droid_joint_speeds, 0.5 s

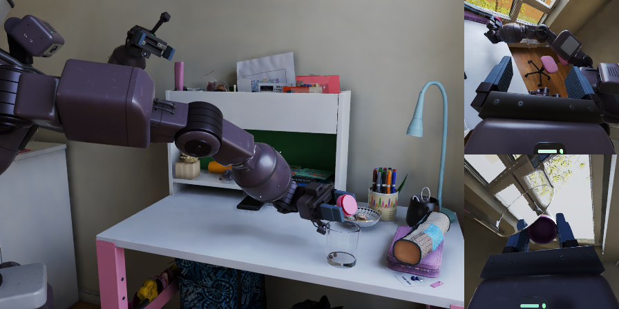R joints 108 40 -117 48 -152 94 -32, 903 -398 821, 37 -93 6, 87 36 32, 48. L joints 73 65 4 118 -57 64 6, 602 171 1209, 8 -98 -21, -89 -16 42, 94. Torso joints 103. Camera 296 -1172 1152, 38 90 -21, 92 -39 -1

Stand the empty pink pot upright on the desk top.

[0.13, 0.27, 0.40, 0.49, 0.49, -0.02, 0.00, 0.53, 0.00, 0.00, 0.00, 0.00, 0.00, 0.00, 0.00, 0.00, 0.000]
